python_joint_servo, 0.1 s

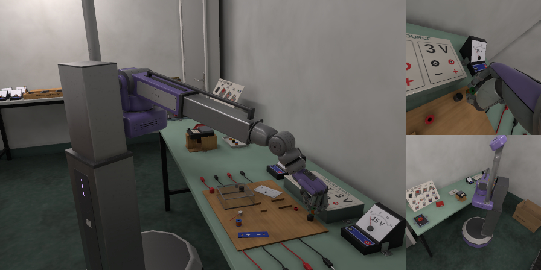R joints 89 80 293 3 -43 -5, 93 -871 59, 0 0 -100, 8 -100 0, 11, tips 15 35 122, 23 61 122, 6 61 122, -8 29 64, -17 31 57. Torso joints 696. Base. Camera -778 -1274 606, 67 68 -31, 71 -71 -4
arm.servo_j([1.546, 1.394, 0.293, 0.058, -0.751, -0.088])
arm.gripper.move(0.011)
arm.move_thumb(0.015, 0.035, 0.122)
arm.move_index(0.023, 0.061, 0.122)
arm.move_middle(0.006, 0.061, 0.122)
arm.move_ring(-0.008, 0.029, 0.064)
arm.move_little(-0.017, 0.031, 0.057)
torso.move(0.696)
base.move(0.000, 0.000, 0.000)

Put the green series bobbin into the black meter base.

arm.servo_j([1.520, 1.408, 0.249, 0.103, -0.769, -0.163])
arm.gripper.move(0.000)
arm.move_thumb(0.015, 0.045, 0.118)
arm.move_index(0.023, 0.057, 0.121)
arm.move_middle(0.006, 0.055, 0.121)
arm.move_ring(-0.009, 0.029, 0.063)
